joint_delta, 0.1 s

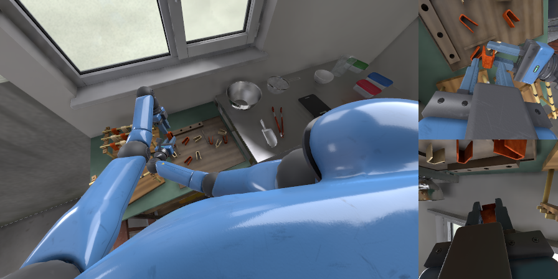R joints -46 22 58 -68 -76 -101, 585 22 133, 78 -48 -40, 42 87 -24, 27. L joints -15 51 43 11 -109 -100, 615 28 206, -30 -11 -95, -85 47 22, 35. Torso joints 768. Base. Camera 92 -26 878, 47 -19 -86, -38 -92 0

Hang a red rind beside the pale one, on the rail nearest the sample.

R500500501500500500498 L495481499497524505500 B500500500
